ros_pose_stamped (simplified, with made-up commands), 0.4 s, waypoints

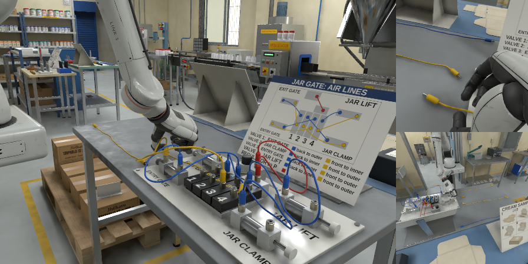R 551 -78 41, 10 45 -89, 98 -19 2, 11, tips 24 43 155, 25 90 156, 9 62 105, -14 57 94, -30 56 85. Base. Camera -2 -849 390, 63 72 -29, 76 -65 2
pose: {position: {x: 0.5514, y: -0.0778, z: 0.0409}, orientation: {x: -0.747, y: -0.621, z: -0.188, w: 0.146}}
gripper: {position: 0.0110}
thumb: {thumb_x: 0.0243, thumb_y: 0.0434, thumb_z: 0.1548}
index: {index_x: 0.0247, index_y: 0.0897, index_z: 0.1564}
middle: {middle_x: 0.0093, middle_y: 0.0618, middle_z: 0.1048}
ring: {ring_x: -0.0139, ring_y: 0.0570, ring_z: 0.0938}
little: {little_x: -0.0301, little_y: 0.0557, little_z: 0.0847}
base: {forward: 0.0000, left: 0.0000, turn_left: 0.000}

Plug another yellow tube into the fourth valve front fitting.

pose: {position: {x: 0.5812, y: -0.0152, z: 0.0095}, orientation: {x: -0.793, y: -0.561, z: -0.194, w: 0.135}}
gripper: {position: 0.0105}
thumb: {thumb_x: 0.0246, thumb_y: 0.0437, thumb_z: 0.1541}
index: {index_x: 0.0253, index_y: 0.0896, index_z: 0.1566}
middle: {middle_x: 0.0092, middle_y: 0.0615, middle_z: 0.1042}
ring: {ring_x: -0.0139, ring_y: 0.0568, ring_z: 0.0930}
little: {little_x: -0.0298, little_y: 0.0558, little_z: 0.0840}
base: {forward: 0.0000, left: 0.0001, turn_left: 0.000}
